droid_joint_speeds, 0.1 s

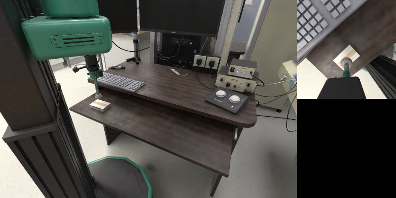R joints -83 55 42 77 0 6 83, 104 347 695, 0 0 -100, 0 -100 0, 40. Torso joints 803. Camera 48 -501 1168, 36 77 -53, 91 -42 0

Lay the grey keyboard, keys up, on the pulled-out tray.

[0.23, -0.54, -0.12, 0.31, -0.02, 0.29, -0.21, 0.00, -0.001]
